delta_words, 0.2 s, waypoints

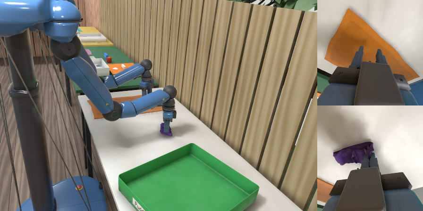R 92 732 1238, 0 100 0, 1 0 -100, 7. L -30 685 1551, 7 100 2, -60 6 -80, 40. Base. Camera 1557, 3 43 90, 100 -7 0

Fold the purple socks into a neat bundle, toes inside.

R left 2 up 19 away 22 ccw 2 close 2 L right 0 B500500500
